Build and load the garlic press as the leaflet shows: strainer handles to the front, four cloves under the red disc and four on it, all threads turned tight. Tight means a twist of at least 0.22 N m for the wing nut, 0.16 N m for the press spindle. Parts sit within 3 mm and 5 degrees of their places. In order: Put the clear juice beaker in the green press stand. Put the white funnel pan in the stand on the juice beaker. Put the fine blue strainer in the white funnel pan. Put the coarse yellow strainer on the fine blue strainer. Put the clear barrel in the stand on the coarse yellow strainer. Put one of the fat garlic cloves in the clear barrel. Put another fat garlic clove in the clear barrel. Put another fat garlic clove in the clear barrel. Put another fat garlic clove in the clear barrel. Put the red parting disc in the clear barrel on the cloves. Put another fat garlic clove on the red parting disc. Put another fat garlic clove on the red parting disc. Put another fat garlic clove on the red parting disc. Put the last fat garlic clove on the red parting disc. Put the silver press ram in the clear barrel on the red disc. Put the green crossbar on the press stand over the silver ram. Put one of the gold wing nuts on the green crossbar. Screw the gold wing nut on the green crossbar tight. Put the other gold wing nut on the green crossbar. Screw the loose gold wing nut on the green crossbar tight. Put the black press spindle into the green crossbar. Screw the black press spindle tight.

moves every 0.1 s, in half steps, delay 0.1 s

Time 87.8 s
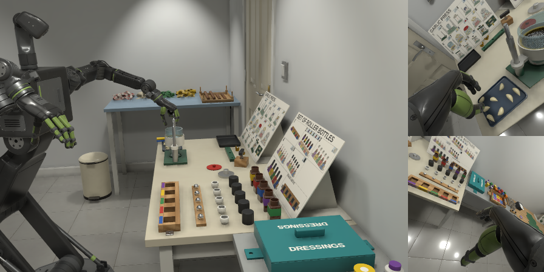C516 R399572493500600500598500482096t515488623i521606624m504606625r487607622l472604602e309556481 L457619723500600500400500506025t515474624i524434625m506434625r490460566l479461559e362548744

Lt500500501i500499500m500499500r500500501
Lt500501500
Lt500501500
hold
L500498498
L502498498
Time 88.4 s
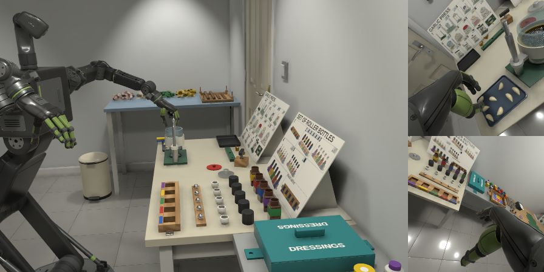C516 R399572493500600500598500482096t515488623i521606624m504606625r487607622l472604602e309556481 L457620723500600500400500506025t515473624i524433625m507434625r490460566l479461559e362548744

hold
hold
hold
L502522498500522500500
L507548497500546500500
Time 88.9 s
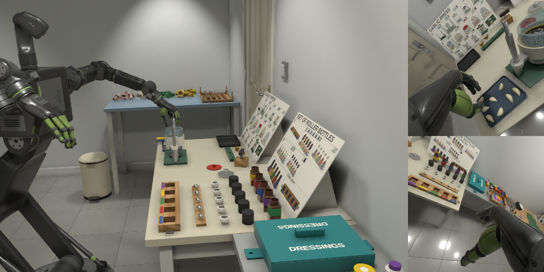C516 R399572493500600500598500482096t515488623i521606624m504606625r487607622l472604602e309556481 L457620722500600500400500506025t515473624i524433625m507434625r490460566l479461559e362549744

L510558498500554500500
L512556500502554500500
L508556499502550500500
L505554497500536500500
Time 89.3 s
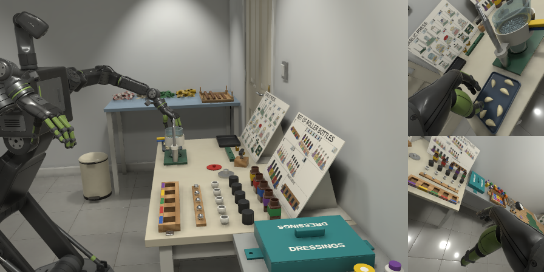C516 R399572493500600500598500482096t515488623i521606624m504606625r487607622l472604602e309556481 L459631722500600500409500542025t515473624i524433625m506434625r490460566l479461559e368556742

L502550498500522500500
L500544500
L498534500t500495500i500505500m500504500
L498518500502500498500
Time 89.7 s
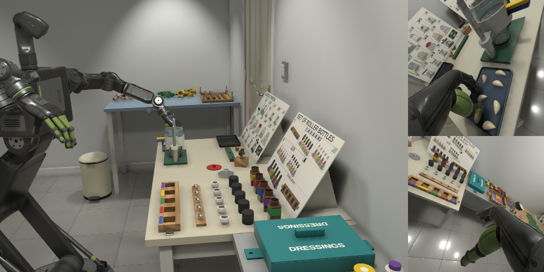C516 R399572493500600500598500482096t515488623i521606624m504606625r487607622l472604602e309556481 L460642721500600499419500558025t515473624i524433625m506434625r490460566l479461559e374563740

L498506500i500505500m500504500
Lt500496500i500505500m500504500
Li500505500m500504500
Lt500497500i500505500m500504500
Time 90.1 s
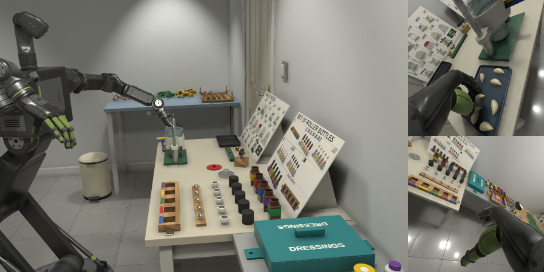C516 R399572493500600500598500482096t515488623i521606624m504606625r487607622l472604602e309556481 L460645721501600500419501558015t515468624i524438625m506438625r490460566l479461559e374564740

Lt500496500i500506500m500505500
Lt500501500i500506500m500505500
Lt500499500i499502500m500501500
Lt500493498i499502499m500501499r500500499l500499499
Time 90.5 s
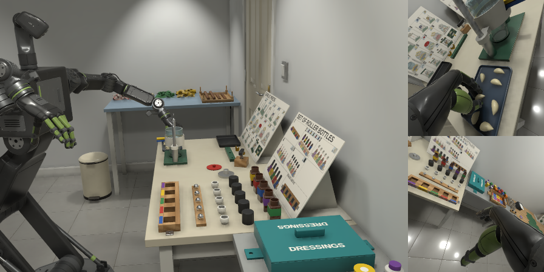C516 R399572493500600500598500482096t515488623i521606624m504606625r487607622l472604602e309556481 L461644721501600500419501558009t515466625i525443626m507443626r490460566l479461559e374564740

Lt501487496i499503498m499502498r500500497l500500498
Lt501487496i499504498m499504498l501500497
L498492502i499505498r500500497l501500497
L498464500i498507498m500506498r500500497
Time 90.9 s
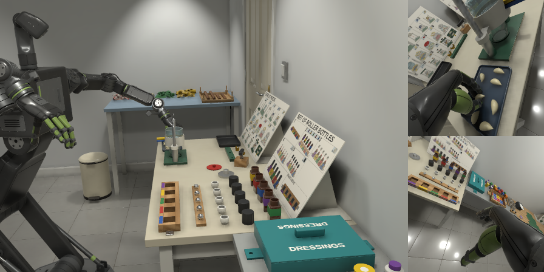C516 R399572493500600500598500482096t515488623i521606624m504606625r487607622l472604602e309556481 L460645721501600500419501558007t515464624i524443626m506442625r490460564l479461558e374564740

L500432498r500500497l501500497
L500406498498500500500r500500497
L500392498
L500386498r500499497l500499498
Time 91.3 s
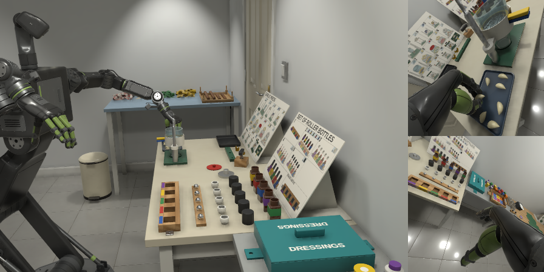C516 R399572493500600500598500482096t515488623i521606624m504606625r487607622l472604602e309556481 L460632721501600500419500558007t515465624i524443626m506443625r490460561l480461554e371559741

L501388496
L503388490498498502500
L505392479498492502500r499499498l500499499
L510400459500482500500
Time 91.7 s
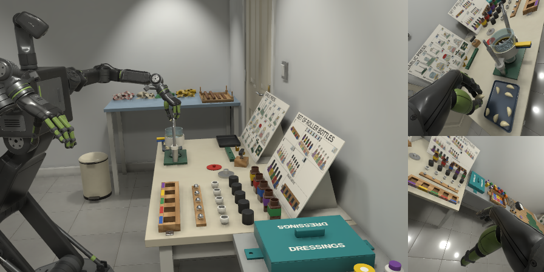C516 R399572493500600500598500482096t515488623i521606624m504606625r487607622l472604602e309556481 L460608720500600500418500558007t515465624i524443626m506443625r490459558l479460552e367553743

L516414434500472500500
L523434404498462502500r500499499l500499499
L526456385500452502500e562526481
L529474377500446502500e582526468
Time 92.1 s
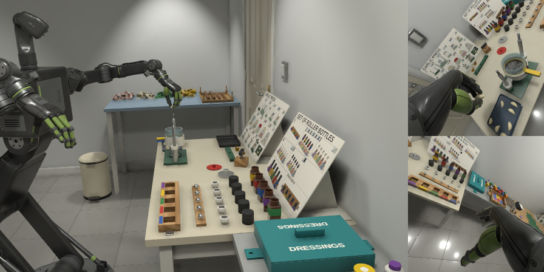C516 R399572493500600500598500482096t515488623i521606624m504606625r487607622l472604602e309556481 L463590707500600500408500540007t515465624i524443626m506443625r490458557l479459551e371554742

L531488375500446500500e596530454
L529506379500446500500e605538437
L524526396500452500500e591538435
L517556428500466500500e560534449
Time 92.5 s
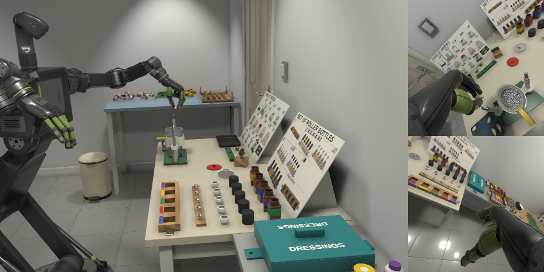C516 R399572493500600500598500482096t515488623i521606624m504606625r487607622l472604602e309556481 L470586681500600500400500500007t515465624i524443626m506443625r490458556l478458551e391561732

L508570459500480500500e529532470
L500564484e506526489
L496548497e496516499
L496524501
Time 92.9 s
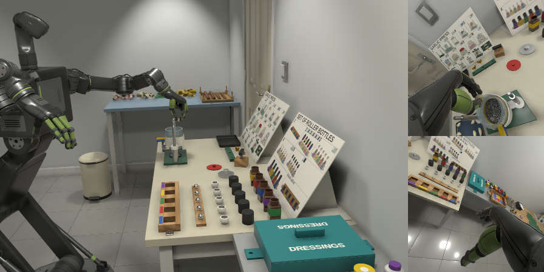C516 R399572492500600500598500482096t515488623i521606624m504606625r487607622l472604602e309556481 L473599670500600500401500483007t515465624i524443626m506443625r490458556l478458551e399567725

L498504502
hold
hold
hold
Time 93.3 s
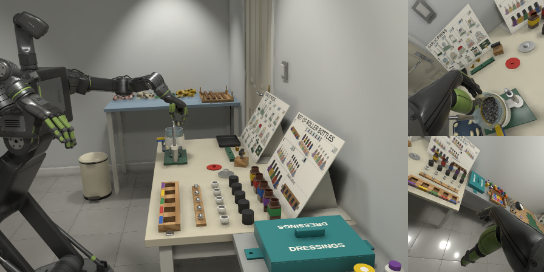C516 R399572493500600500598500482096t515488623i521606624m504606625r487607622l472604602e309556481 L473602670500600500401500483007t515465624i524443626m506443625r490458556l478458551e399568725

hold
L497498504
hold
hold
L498498502
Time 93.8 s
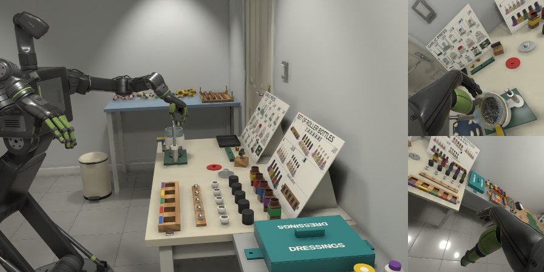C516 R399572493500600500598500482096t515488623i521606624m504606625r487607622l472604602e309556481 L473603670500600500401500483007t515465624i524443626m506443625r490458556l478458551e399568725

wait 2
L497510504500504500500
L495526507500510500500t502491497i499505498r500499500
L495524507500510500500t501496499i500502499m500502499
L497510504t500501500i500499500m500499500r500501500
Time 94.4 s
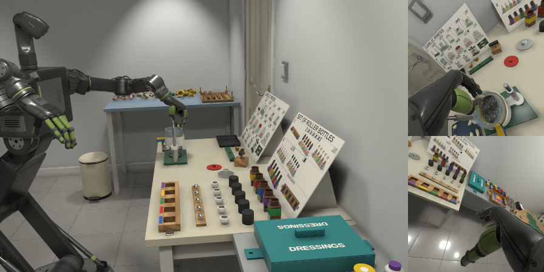C516 R399572492500600500598500482096t515488623i521606624m504606625r487607622l472604602e309556481 L472606671500600500401500488007t515465624i524443626m506443625r490457556l478458551e397569726

Lt500503500i500497500m500497500r500501500
Lt500504500i500495500m500495500
Lt500506500i500492500m500493500r500500503l500501503
Lt500503500i500494500m500495500r500501504
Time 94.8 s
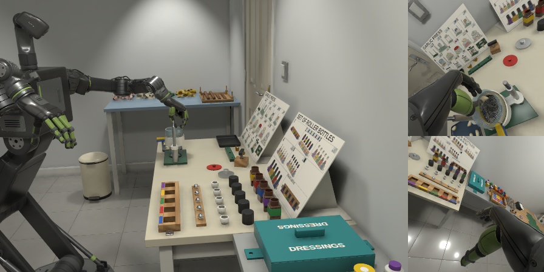C516 R399572493500600500598500482096t515488623i521606624m504606625r487607622l472604602e309556481 L472607671500600500401500489014t515468624i524440626m506439625r490458556l478458551e397569726

Li500497500m500498500r500503504l501502506
Lr500501506l500501504
L498496502i500501500l500500503
L498476500l500500502
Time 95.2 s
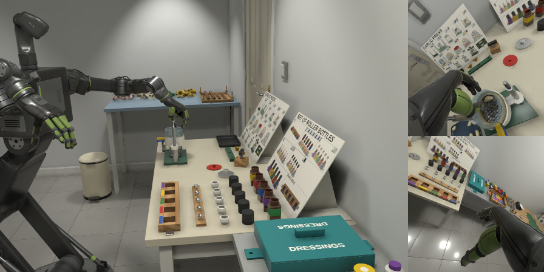C516 R399572493500600500598500482096t515488623i521606624m504606625r487607622l472604602e309556481 L472607671500600500401500489021t515471624i524435626m506436625r490460563l478460557e397569726

L500446502r500500502
L499420508500498498500l500500501
L495404519500496500500t500502500i500497500m500498500l500500501
L486414550500492500500
